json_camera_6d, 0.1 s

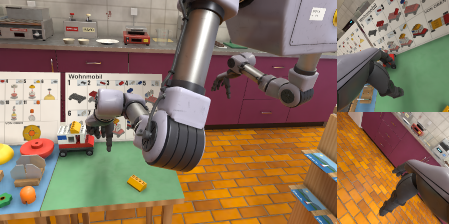R 281 -104 1305, -7 90 43, -52 -40 76, 96, tips 15 -12 123, 26 105 124, 5 106 125, -16 106 122, -40 102 103. L -223 102 857, -8 90 44, 51 41 -76, 74, tips 15 -2 124, 25 -91 125, 5 -92 125, -11 -40 66, -27 -37 59. Base. Camera 597, 7 -90 -43
{"right": {"position": [0.281, -0.104, 1.305], "rotation": [-0.854, 0.166, -0.494, -0.516, -0.403, 0.756], "gripper": 0.096, "thumb": [0.015, -0.012, 0.123], "index": [0.026, 0.105, 0.124], "middle": [0.005, 0.106, 0.125], "ring": [-0.016, 0.106, 0.122], "little": [-0.040, 0.102, 0.103]}, "left": {"position": [-0.223, 0.102, 0.857], "rotation": [0.857, -0.164, 0.488, 0.509, 0.412, -0.755], "gripper": 0.074, "thumb": [0.015, -0.002, 0.124], "index": [0.025, -0.091, 0.125], "middle": [0.005, -0.092, 0.125], "ring": [-0.011, -0.040, 0.066], "little": [-0.027, -0.037, 0.059]}, "base": [0.000, 0.000, 0.000]}

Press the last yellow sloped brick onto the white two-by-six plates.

{"right": {"position": [0.282, -0.103, 1.306], "rotation": [-0.854, 0.167, -0.493, -0.516, -0.403, 0.756], "gripper": 0.096, "thumb": [0.015, -0.012, 0.123], "index": [0.026, 0.105, 0.124], "middle": [0.005, 0.106, 0.125], "ring": [-0.016, 0.106, 0.122], "little": [-0.040, 0.102, 0.103]}, "left": {"position": [-0.182, 0.135, 0.843], "rotation": [0.797, -0.207, 0.567, 0.599, 0.387, -0.701], "gripper": 0.076, "thumb": [0.015, -0.001, 0.124], "index": [0.025, -0.092, 0.125], "middle": [0.005, -0.092, 0.125], "ring": [-0.011, -0.040, 0.066], "little": [-0.027, -0.037, 0.059]}, "base": [0.000, 0.000, 0.000]}
